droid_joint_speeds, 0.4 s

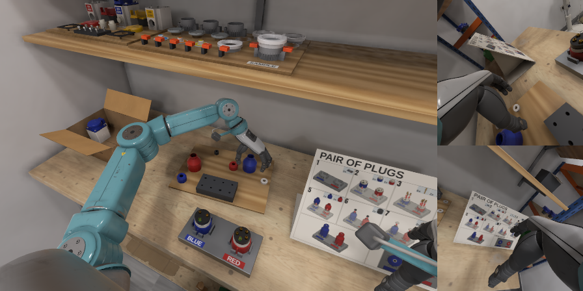R joints 116 21 -51 100 70 -113 66, 491 -75 342, 9 11 -99, 99 6 10, 96, tips 15 -12 123, 21 106 124, 4 106 125. L joints 114 58 -95 72 119 -71 -42, 584 346 134, -1 0 -100, -58 82 0, 71, tips 15 -4 124, 21 -90 125, 4 -90 125. Torso joints 246. Base. Camera 202 -31 668, 42 64 -65, 84 -55 0

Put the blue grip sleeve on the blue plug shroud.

[0.00, 0.00, 0.00, 0.00, 0.00, 0.00, 0.00, 0.00, 0.000, 0.000, 0.000, 0.000, 0.000, 0.000, 0.000, 0.000, 0.000, 0.01, -0.05, -0.14, -0.20, -0.52, 0.40, 0.98, 0.26, 0.000, 0.000, 0.000, 0.000, 0.000, 0.000, 0.000, 0.000, 0.000, -0.001, 0.000, 0.000, 0.000]
